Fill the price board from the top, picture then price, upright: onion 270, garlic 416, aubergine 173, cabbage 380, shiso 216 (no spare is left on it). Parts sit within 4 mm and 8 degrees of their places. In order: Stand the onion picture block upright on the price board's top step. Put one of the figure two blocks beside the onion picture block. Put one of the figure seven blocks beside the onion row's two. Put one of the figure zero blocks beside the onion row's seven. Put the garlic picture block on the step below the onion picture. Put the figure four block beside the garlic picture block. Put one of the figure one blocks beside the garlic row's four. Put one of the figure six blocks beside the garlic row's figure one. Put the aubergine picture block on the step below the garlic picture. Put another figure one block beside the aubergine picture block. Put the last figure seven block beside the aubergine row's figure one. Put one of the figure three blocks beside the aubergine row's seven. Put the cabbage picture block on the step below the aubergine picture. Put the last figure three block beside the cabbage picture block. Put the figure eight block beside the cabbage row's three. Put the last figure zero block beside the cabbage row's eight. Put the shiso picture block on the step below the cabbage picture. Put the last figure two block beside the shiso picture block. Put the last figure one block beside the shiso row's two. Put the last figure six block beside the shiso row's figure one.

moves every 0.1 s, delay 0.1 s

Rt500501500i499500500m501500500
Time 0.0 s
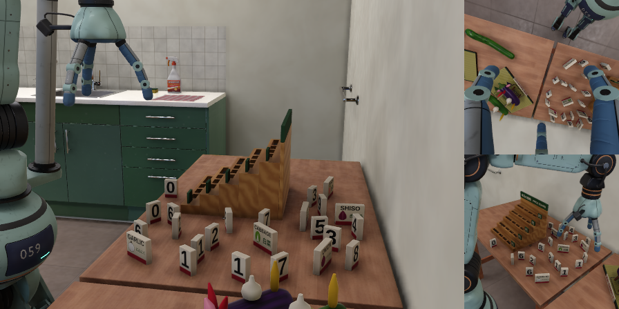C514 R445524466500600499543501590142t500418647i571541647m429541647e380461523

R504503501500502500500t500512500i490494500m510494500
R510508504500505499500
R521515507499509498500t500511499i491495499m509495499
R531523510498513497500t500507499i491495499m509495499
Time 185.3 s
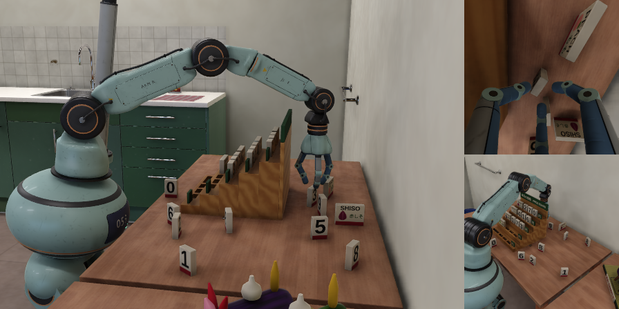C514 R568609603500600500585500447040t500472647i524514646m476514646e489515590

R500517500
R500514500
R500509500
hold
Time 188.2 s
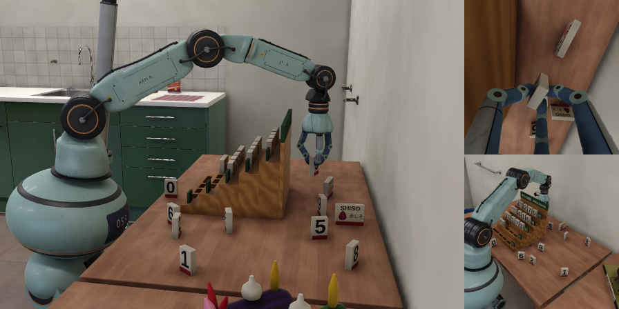C514 R569585604501600500586499449017t500478646i512507645m488507645e484506590

R495447503500497499500
R493447504500497500500
R490448505500496500500
R486449506500496499500
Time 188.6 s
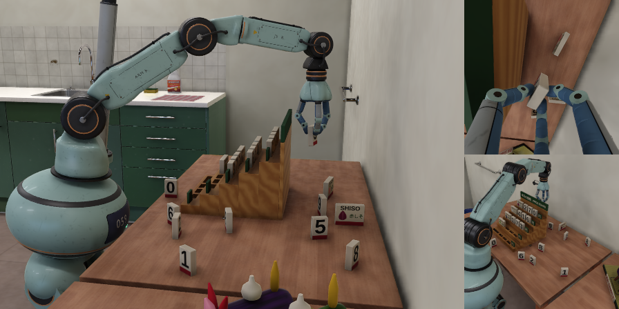C514 R565559606502600500589498455017t500478646i512507645m488507645e479498590

R480451507500496499500
R474456509500496499500
R467465511500496499500
R459477513501496499500
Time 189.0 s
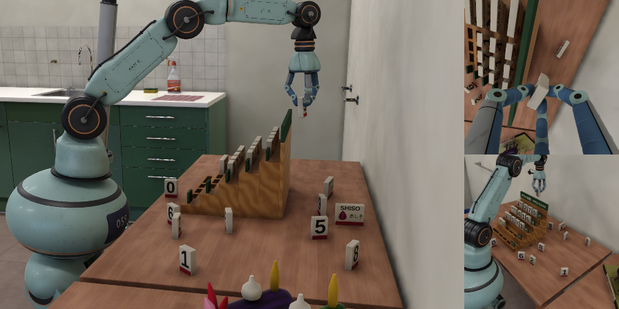C514 R554543610504600500591496459017t500478646i512507645m488507645e467485590

R454494513501496499500
R452508513501495499500
R453518513501496499500
R453525513501496499500
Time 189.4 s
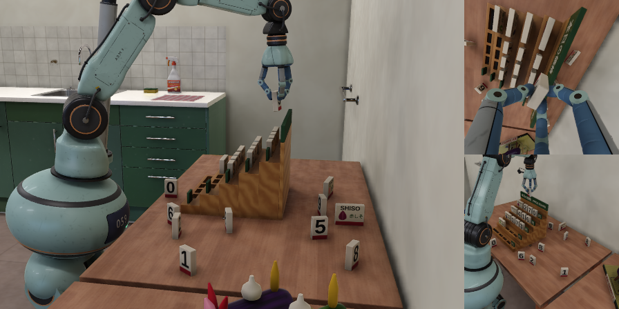C514 R534545616507600502594494465017t500478646i512507645m488507645e448471588

R455528512501496499500
R457530511501496499500
R459533511501496499500
R460535511501496499500
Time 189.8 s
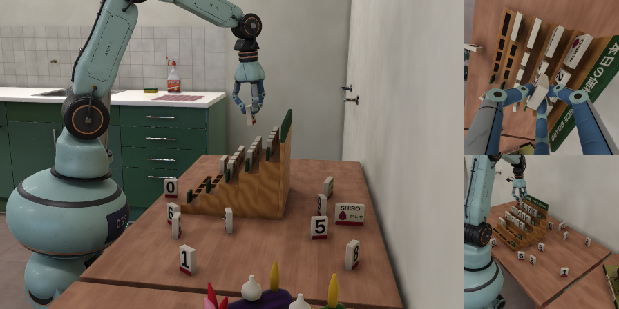C514 R516558621509599504595492471017t500478646i512507645m488507645e436465585

R462538510502497499500
R466540509502497499500
R470544509501496499500
R476545509500496499500
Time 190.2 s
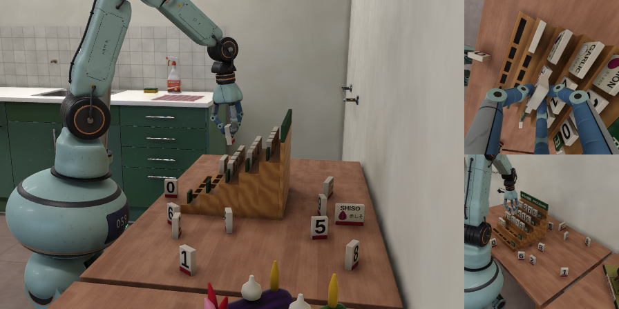C514 R501576626511599506597490476017t500478646i512507645m488507645e433464586

R481544507501497499500
R487539505501498499500
R493530503
R497520501
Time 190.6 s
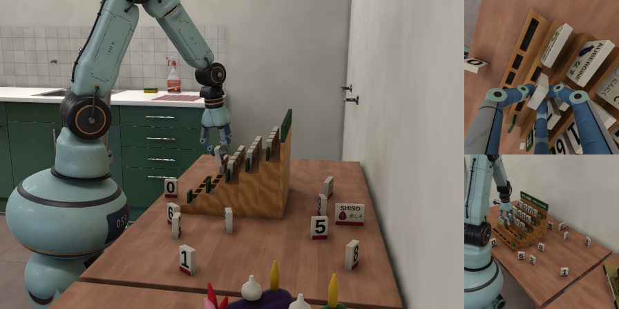C514 R496593628513599507597489479017t500478646i512507645m488507645e439467590

R499510500
hold
hold
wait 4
R502503501502499501500
